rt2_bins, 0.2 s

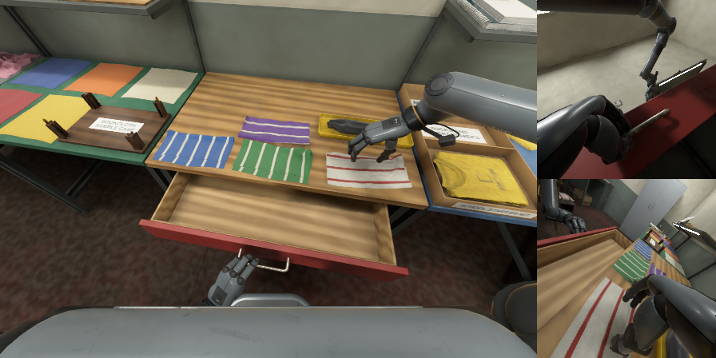R 527 -295 843, 0 1 -100, 17 99 1, 60, tips 17 9 123, 27 85 125, 6 85 125, -13 40 67. L 262 44 697, 77 -53 -36, -29 21 -93, 0, tips 16 -39 121, 24 -53 122, 6 -49 118, -14 -43 56. Base. Head 0 55. Camera 124 1 1305, 57 0 -82, 0 -100 0

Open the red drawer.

0 128 128 128 128 128 128 96 128 128 128 128 128 128 128 128 128 128 128 128 124 129 128 128 128 128 255 128 128 128 128 128 128 128 128 128 128 128 128 128 128 128 128 128
